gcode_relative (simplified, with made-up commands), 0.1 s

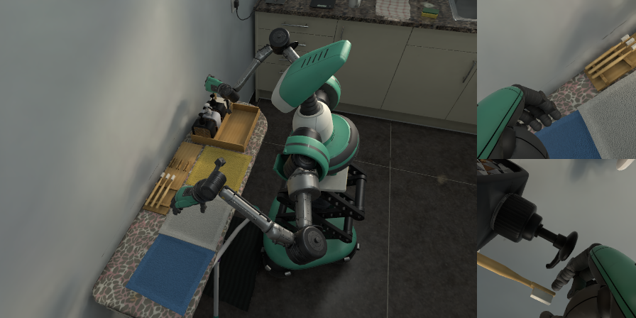R 616 -309 951, 26 -94 -21, 97 26 2, 15, tips 15 26 124, 15 69 125, 6 43 74, -10 40 65, -22 39 60. L 401 464 1016, 1 0 -100, -100 0 -1, 59, tips 15 -10 124, 21 -84 125, 4 -84 125, -12 -84 122, -28 -86 109. Base. Camera 48 923 1903, 23 -61 -76, -95 -30 -5

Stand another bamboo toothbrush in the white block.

T1 G91 G1 X-2.0 Y3.0 Z7.0 A0.0 B0.0 C0.0 S15.5
T2 G91 G1 X0.0 Y0.0 Z0.0 A0.0 B0.0 C0.0 S59.6
